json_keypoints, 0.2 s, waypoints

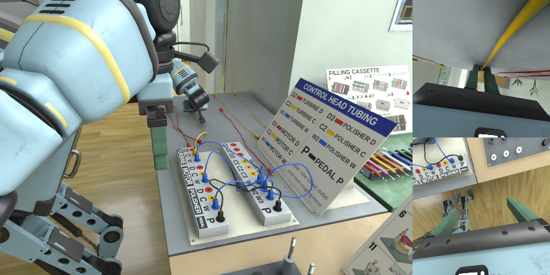R 299 -382 311, 0 0 -100, 0 -100 0, 110. L 510 467 16, 0 82 -57, -100 0 1, 14. Base. Camera 287 -776 525, 21 86 -47, 97 -23 1
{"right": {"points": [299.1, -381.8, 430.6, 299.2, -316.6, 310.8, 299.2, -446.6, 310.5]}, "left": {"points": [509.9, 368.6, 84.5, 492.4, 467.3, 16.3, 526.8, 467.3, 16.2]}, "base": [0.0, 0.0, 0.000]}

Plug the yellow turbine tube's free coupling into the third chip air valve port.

{"right": {"points": [299.0, -381.7, 430.9, 299.2, -316.5, 311.0, 299.1, -446.5, 310.8]}, "left": {"points": [513.4, 364.7, 117.4, 503.1, 461.5, 46.5, 523.5, 461.5, 46.5]}}
